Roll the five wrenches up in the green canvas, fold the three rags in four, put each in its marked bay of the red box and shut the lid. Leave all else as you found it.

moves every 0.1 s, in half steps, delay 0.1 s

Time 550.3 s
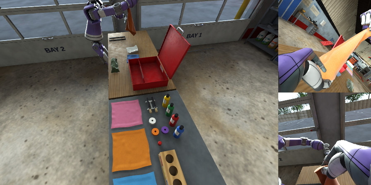C550 R465606701433573509511497599000t513542622i517553624m507545562r490543556e442595631 L448668742465520408406500535012t515472624i515434625m506457574r490460566e371646807

R500500496504528511500e489526451
R498498497506528510500
R498502497506528510500
R500502496506528510500
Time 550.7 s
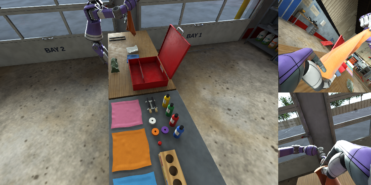C550 R464606701431567527532495595000t513542623i517553624m507545562r490543556e440600620 L448668742465520408406500535012t515472624i515434625m506457574r490460566e371646807

R500502496506528510500
R500502496506528510500
R498500497506528510500
R498500497504528511500
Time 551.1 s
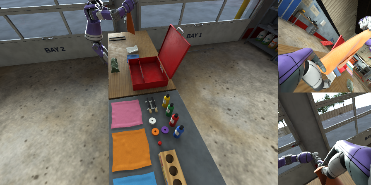C550 R464607701433561542550495587000t513542623i517553624m507545562r490543556e436603610 L448668742465520408406500535012t515472624i515434625m506457574r490460566e371646807

R497502495504528511500
R497502495505528509500
R498502497506528510500
R498502497506526510500
